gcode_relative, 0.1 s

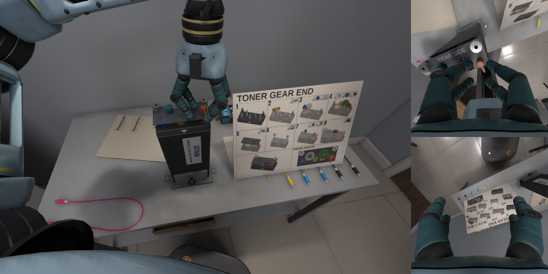R 362 -250 495, 0 0 -100, 0 100 0, 112, tips 19 -66 131, 19 66 131, -19 66 131, -19 -66 131. L 377 93 341, -14 0 -99, 3 -100 0, 21, tips 18 19 131, 19 -19 131, -19 -18 131, -19 18 131. Base. Camera 125 18 595, 59 15 -79, 25 -97 0

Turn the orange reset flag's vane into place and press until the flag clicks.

T2 G91 G1 X0.0 Y0.0 Z0.0 A0.0 B0.0 C0.0 S21.1
